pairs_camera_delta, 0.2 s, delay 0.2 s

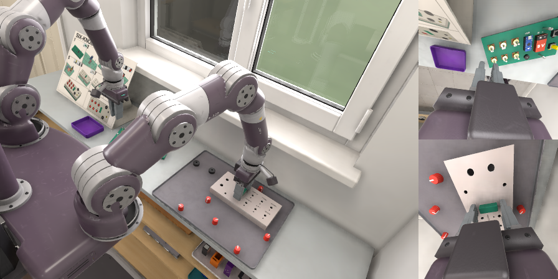R 115 178 959, -13 77 63, 61 -44 66, 52. L -358 -99 1073, -13 76 63, 79 47 -40, 18. Base. Camera 1507, 13 -77 -63

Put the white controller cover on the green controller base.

R: position x=+2 y=-7 z=-6 rotation rx=-0.1 ry=-0.1 rz=+0.0 grip=-23 | L: position x=-7 y=+1 z=-3 grip=+1 | base forward=+0 left=+0 turn_left=+0.0
